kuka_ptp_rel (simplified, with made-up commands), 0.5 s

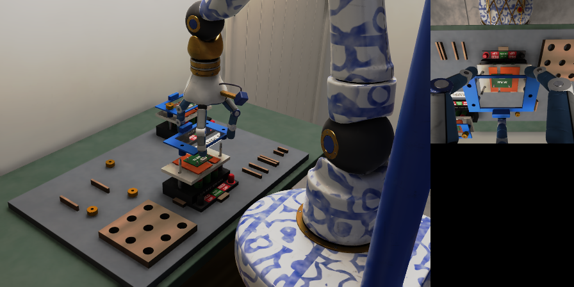R joints 31 8 28 127 -6 46 -58, 392 -29 154, -1 -1 -100, 51 86 -1, 103, tips 0 -57 147, 47 24 147, -60 34 147. Torso joints 516. Base. Camera -161 666 630, 53 -70 -48, -79 -61 2

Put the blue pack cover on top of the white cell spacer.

PTP_REL {A1 -0.62, A2 0.47, A3 0.19, A4 -0.17, A5 -0.35, A6 -0.21, A7 1.04}
GRIP(88.5)
SET_index({index_x -0.3, index_y -0.3, index_z -0.7})
SET_middle({middle_x -0.1, middle_y -1.3, middle_z 0.1})
